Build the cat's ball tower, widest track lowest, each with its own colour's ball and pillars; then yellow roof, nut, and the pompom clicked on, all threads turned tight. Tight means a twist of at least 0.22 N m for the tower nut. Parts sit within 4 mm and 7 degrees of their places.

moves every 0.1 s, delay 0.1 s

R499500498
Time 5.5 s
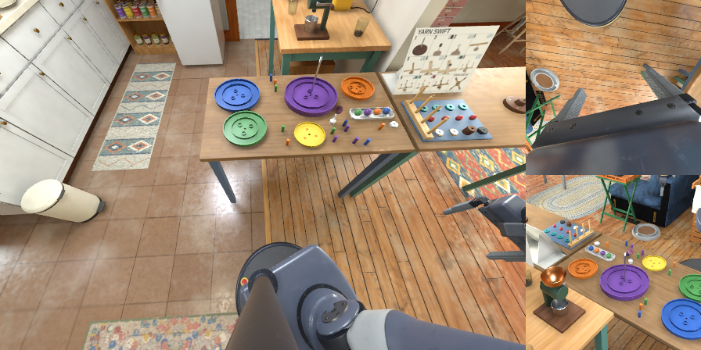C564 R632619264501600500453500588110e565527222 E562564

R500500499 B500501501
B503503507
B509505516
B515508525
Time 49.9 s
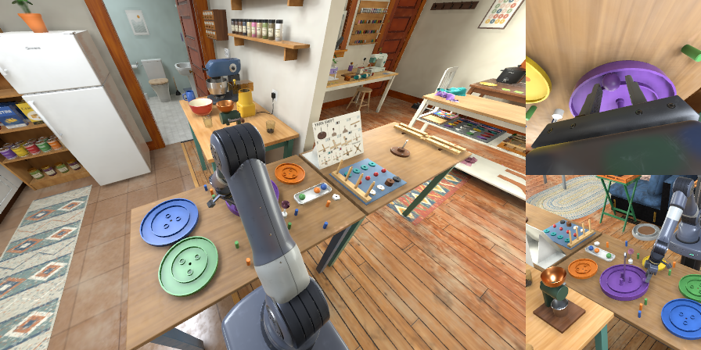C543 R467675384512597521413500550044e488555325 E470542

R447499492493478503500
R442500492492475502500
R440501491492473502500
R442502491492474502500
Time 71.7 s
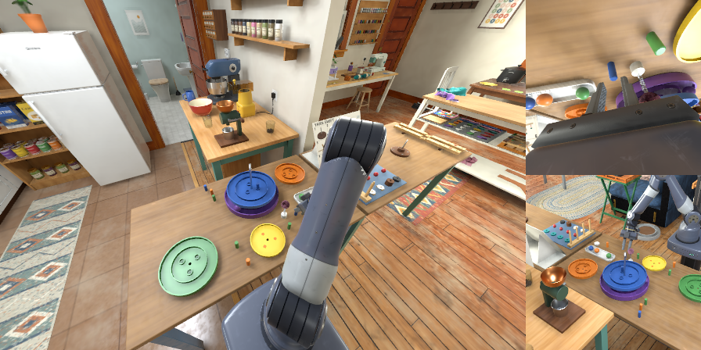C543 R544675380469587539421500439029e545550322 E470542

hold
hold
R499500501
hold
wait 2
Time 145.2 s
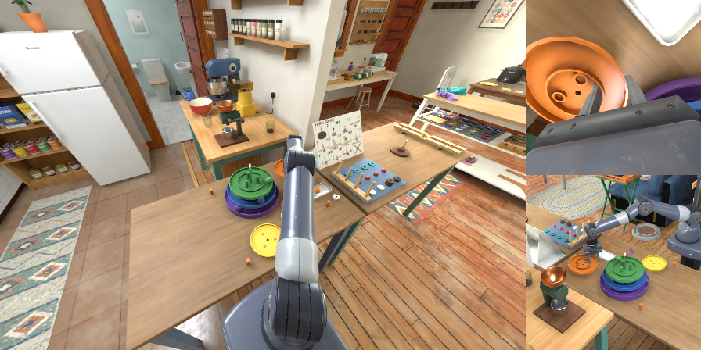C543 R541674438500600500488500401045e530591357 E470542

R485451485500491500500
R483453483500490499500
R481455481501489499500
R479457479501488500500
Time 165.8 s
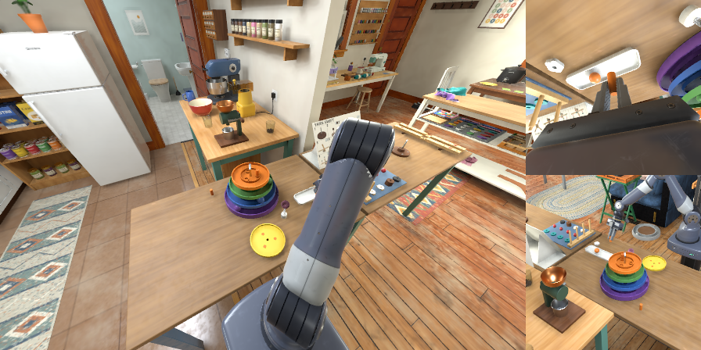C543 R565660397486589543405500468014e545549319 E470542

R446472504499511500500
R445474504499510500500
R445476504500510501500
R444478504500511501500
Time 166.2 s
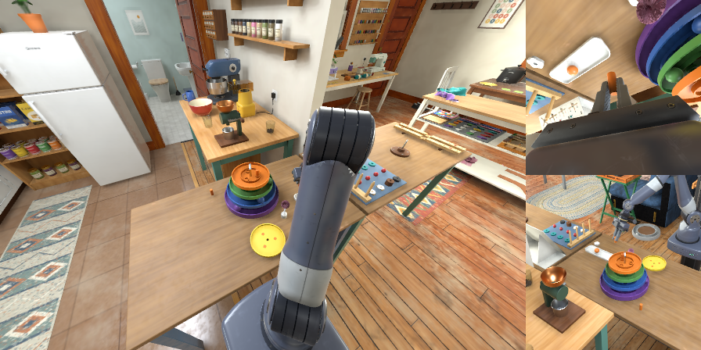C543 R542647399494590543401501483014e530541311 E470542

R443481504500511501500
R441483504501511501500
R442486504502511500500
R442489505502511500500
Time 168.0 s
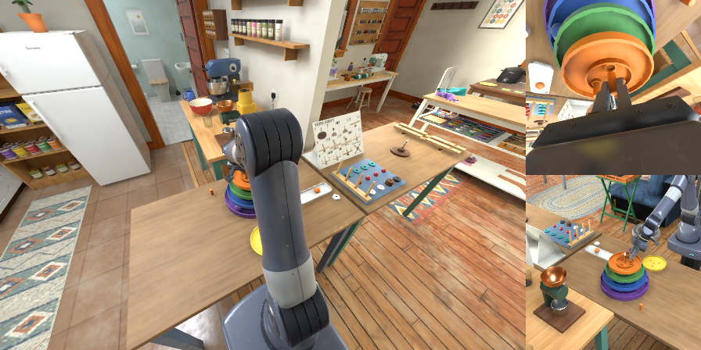C543 R483640405510587549402500521014e503542312 E470542

hold
R499502499
R498505499
R499507499
R500507499
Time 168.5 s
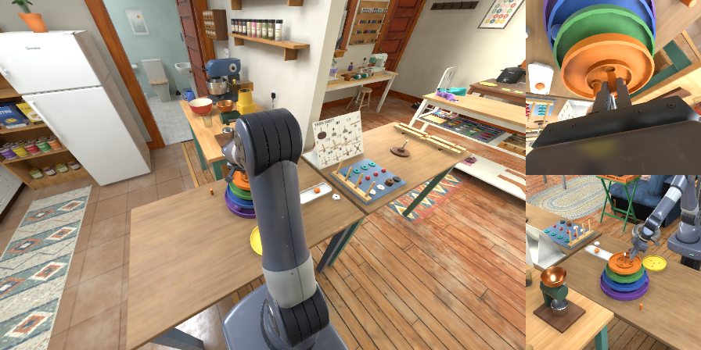C543 R482641405511587549402500521014e503542312 E470542

R501506499
R501506500
R501505500
R501503500
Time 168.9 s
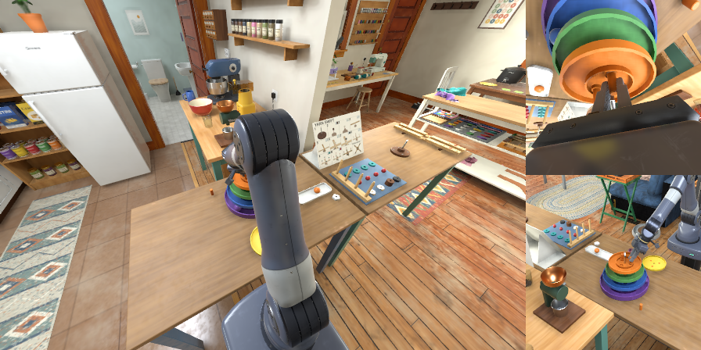C543 R482644405511587549402500521014e502543314 E470542

R500501499
hold
hold
hold
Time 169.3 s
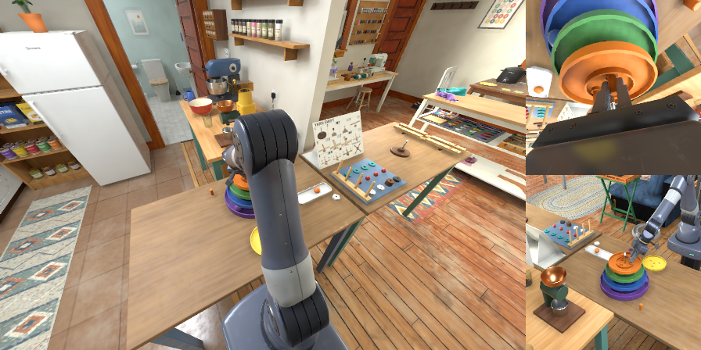C543 R482645405511586549402500521014e502543314 E470542

R501500500500501500512
hold
hold
hold
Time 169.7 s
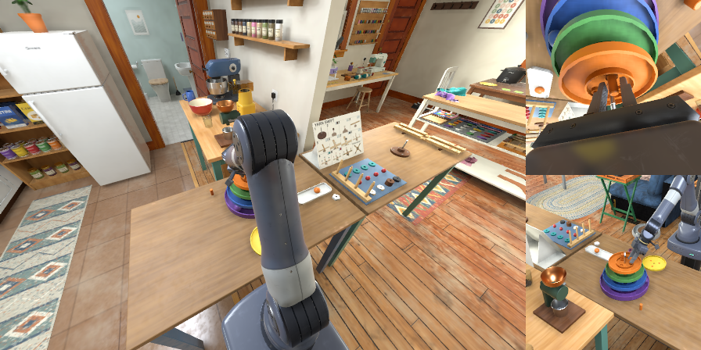C543 R482645405511587549402500521026e502544314 E470542

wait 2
R500491496
R499484492
R497481491
R494484493500501500500
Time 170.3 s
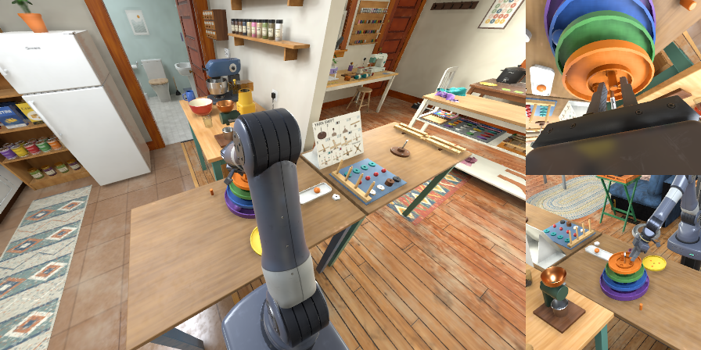C543 R482641403511586549402500521026e503542312 E470542

R484488497500504500500
R472496501499507500503
R460506506499510500500
R453513508500513500500
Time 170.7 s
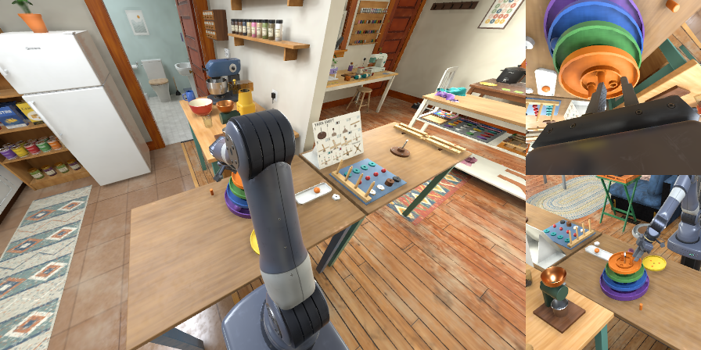C543 R473637403514587547404500529029e500542311 E470542

R450520509500514500500
R452524510500514500500
R455529510500513500500
R457533510500512500500
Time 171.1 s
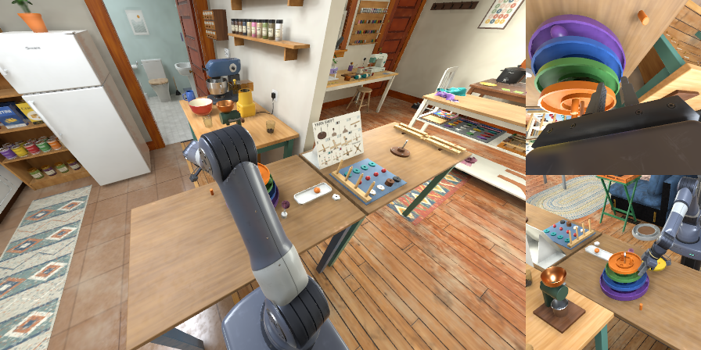C543 R451646407524587543412501548029e484554321 E470542

R460537510501512500500
R464540510501511500500
R471540509501509501500
R479538508501507501500
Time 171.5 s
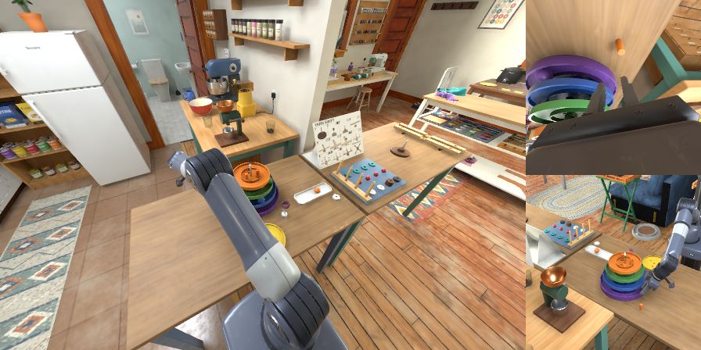C543 R434663411532587538422501563029e469575330 E470542

R489529506501504500500
R497520504500502500500
R500509502
hold
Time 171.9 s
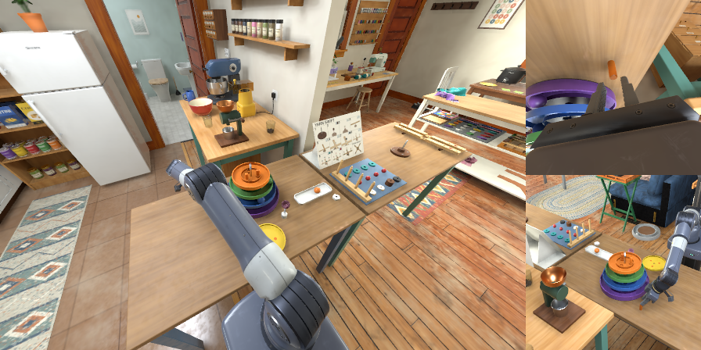C543 R430675414534587537426501567029e462590335 E470542

R501499500
hold
R502501500
R503508502
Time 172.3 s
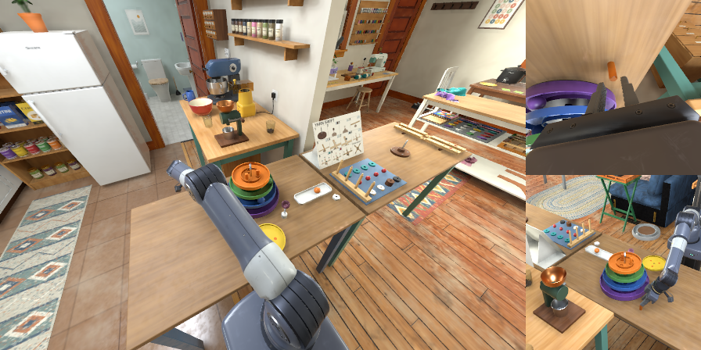C543 R430675414534587537426500567029e462590335 E470542

R504517504
R504520504
R504517503
R503509501
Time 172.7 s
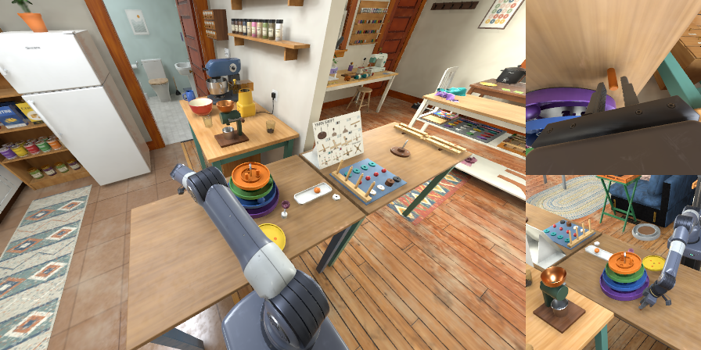C543 R431682415534587537426500567029e462594337 E470542

hold
hold
R501499500500500500471
hold
hold
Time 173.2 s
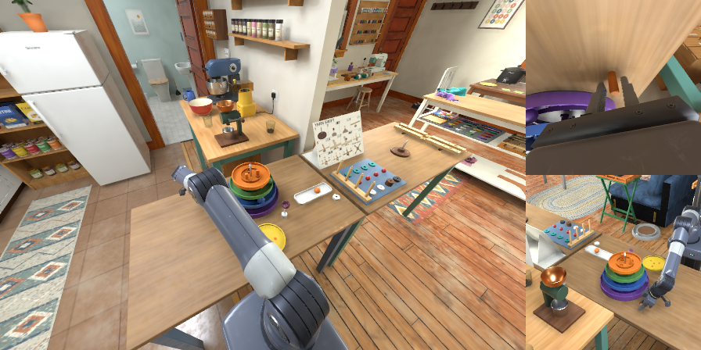C543 R431684416534587537426500567029e462596337 E470542

hold
hold
hold
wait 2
R501490499
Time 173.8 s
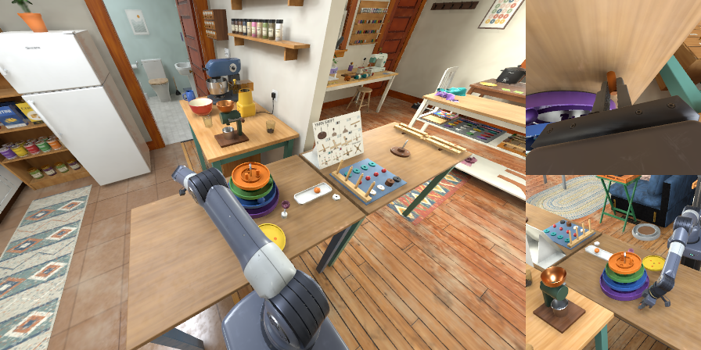C543 R431684416534587537426500567014e462596337 E470542

R502479499
R506466500500503500500
R512456502500506500500
R520449503500509501500
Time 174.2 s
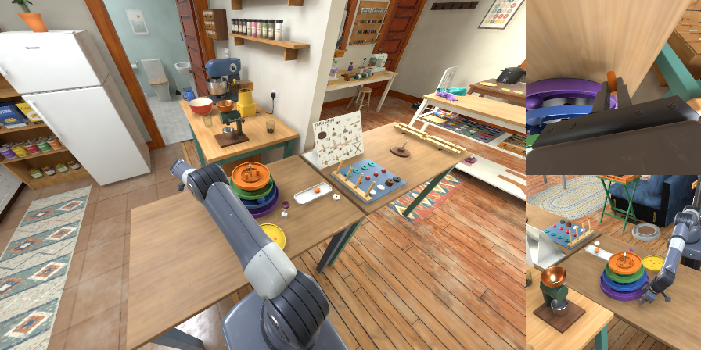C543 R433673416535587536428500569014e463591336 E470542

R528447503500513500500
R534449504500515500500
R538454503500516500500
R544458503500518500500
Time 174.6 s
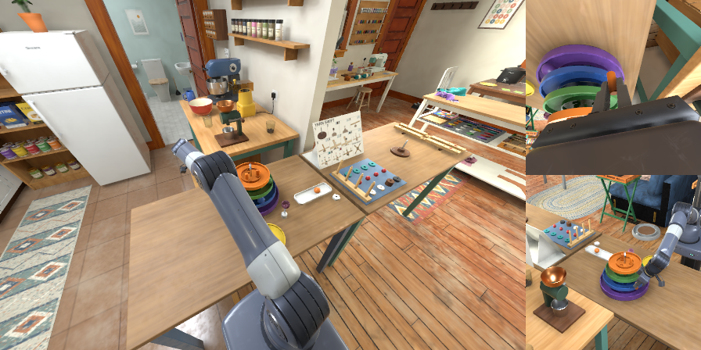C543 R445651417540587529442500582014e470580336 E470542

R548462502500519499500
R552470502500520499500
R555478501500520500500
R554491500500518500500
